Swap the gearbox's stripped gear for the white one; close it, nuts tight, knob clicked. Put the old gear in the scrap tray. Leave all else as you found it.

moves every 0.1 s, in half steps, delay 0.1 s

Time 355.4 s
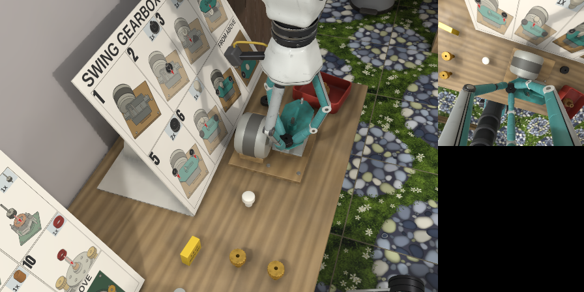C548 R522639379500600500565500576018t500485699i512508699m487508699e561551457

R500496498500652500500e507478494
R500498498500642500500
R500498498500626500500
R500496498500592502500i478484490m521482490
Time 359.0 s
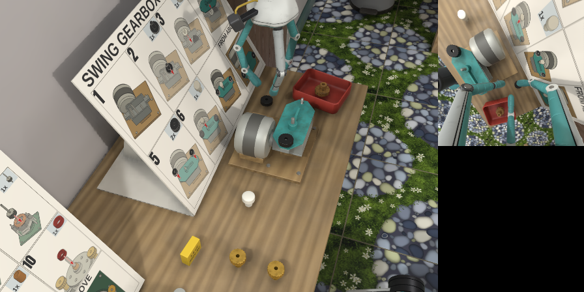C548 R518640417500600500472500596032t500478700i520511700m480511699e585561473

R498554533500412500500
R500538516500444500500
R499520506
hold
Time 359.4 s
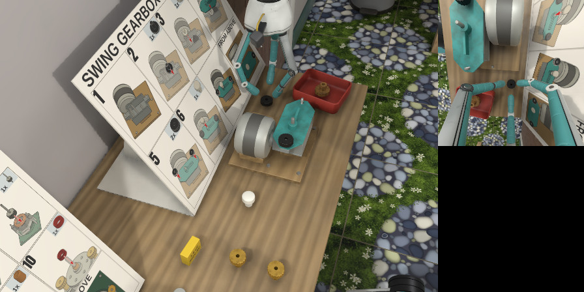C548 R517649423500600500431500573032t500478700i520511700m480511699e588566475

hold
hold
hold
R503514497
R503530497
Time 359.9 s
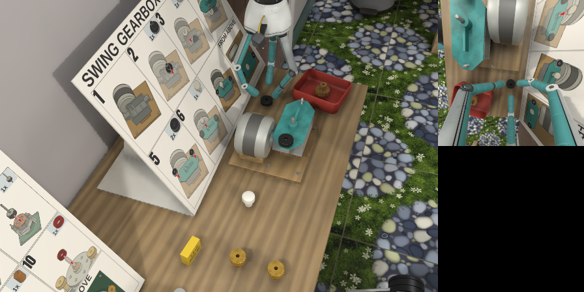C548 R517649423500600500429500571032t500478700i520511700m480511699e588567475

R503538497
R501536498
R501522498
hold
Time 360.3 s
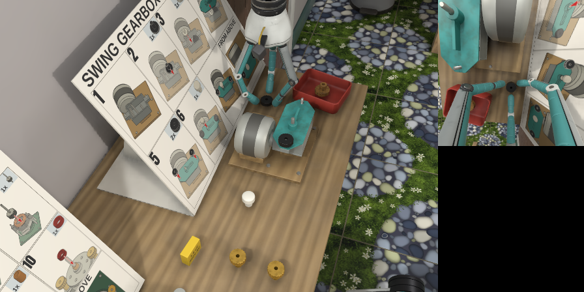C548 R517655423500600500429500571032t500478700i520511700m480511699e588569475

R501502498
hold
hold
R501498498500496500500t500503500i496499500m502499501
Rt500506500i494498500m504498501
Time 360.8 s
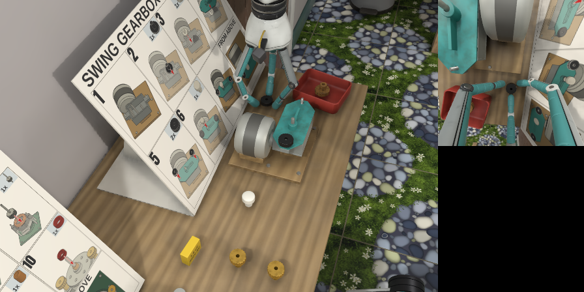C548 R517656423500600500430500571032t500478700i520511700m480511699e588569475

R501498498500494500500i494497500
R500496498500494500500t500506500i495497500m505497500
R500496498502494500500t500506500i495497500m506497500
R501498498502494500500t500504499i495497498m505497498
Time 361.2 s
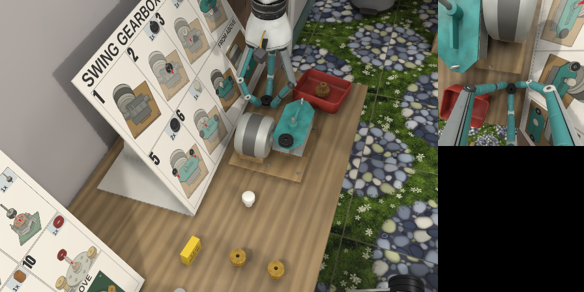C548 R517657423500600500427500569022t500484700i515509700m484509700e588570475

R501498498500494502500t500509496i486492494m513492494
R501496498500494502500t500516493i478487489m521487490
R501484498500494500500t500518493i476486489m523487490e507494503
R503472497500492500500e506488501
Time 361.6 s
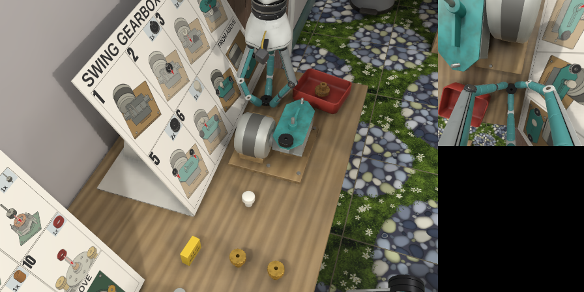C548 R517657423500600500425500566018t500485699i513508700m485508699e588570475

R508460490500484500500i477485489m524489490
R513456485500474500500i478485490
R517454477500464500500
R519458475500458500500
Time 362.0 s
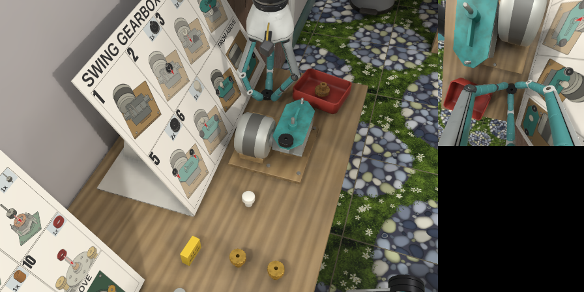C548 R518651422500600500420500560018t500486699i513509700m486508699e588567475

R520458473500456500500
R522460472502454500500
R522462472501454498500m523490491
R522464472500454498500
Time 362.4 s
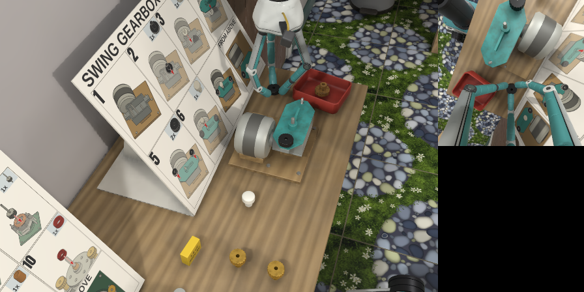C548 R521645418499600500408499539018t500486699i513508700m486508699e589565475

R522464472500456498500e504486499
R522464470500456500500
R522466470500456500500
R524470470500454500500
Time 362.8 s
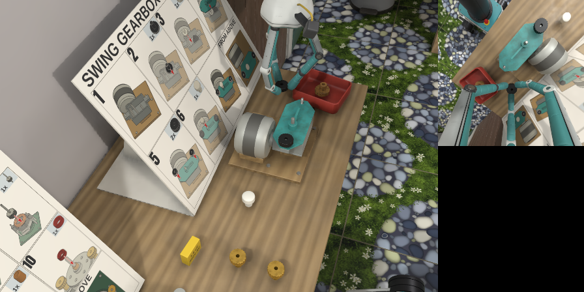C548 R524639414500600500401500514018t500486699i514508700m486508699e589563475

R522472470500454500500
R524472470500454500500
R523476468500454500500
R524482470500454500500
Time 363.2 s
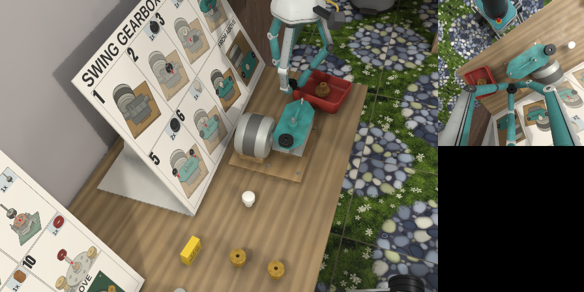C548 R528635409500600500401500488018t500486699i514508700m486508699e588562474

R522494472500458500500
R517506477500464498500e498500500
R513510485500476498500
Rt500516494i476485489m523490491
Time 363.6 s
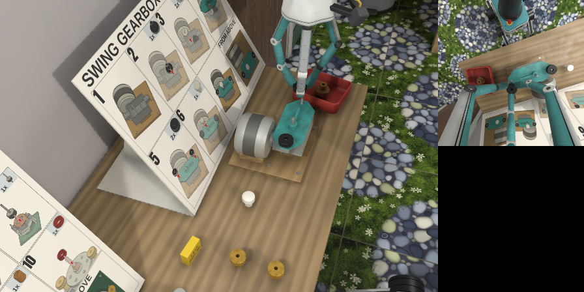C548 R531633405500600500407500464018t500486699i514508700m486508699e587561474

hold
hold
hold
hold
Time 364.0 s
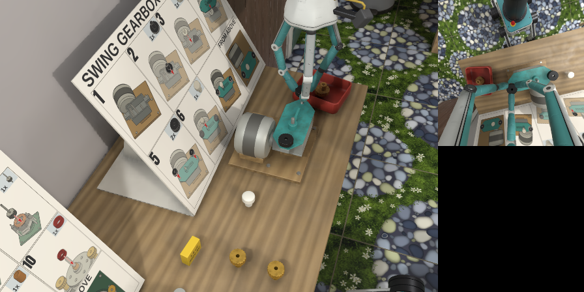C548 R532634404500600500409500459018t500487698i514508700m487509699e587561474

hold
R503500497502500501500
R503502497
R503506497
R501510498
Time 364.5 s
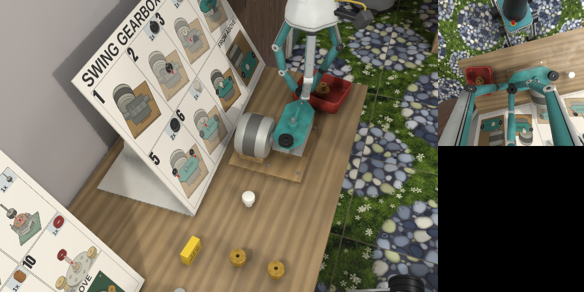C548 R532635404500600500409500459018t500487698i514508700m487509699e587561473

R501512498t500515495i475486489
R501514498
R501514498
R501512498
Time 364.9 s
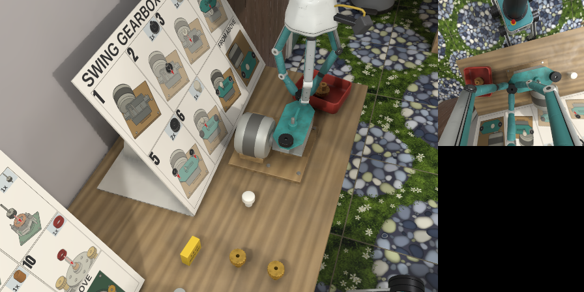C548 R532637404500600501409500459018t500487698i514509700m486509699e586562474

hold
R501502498
hold
hold
R500498498500522500500
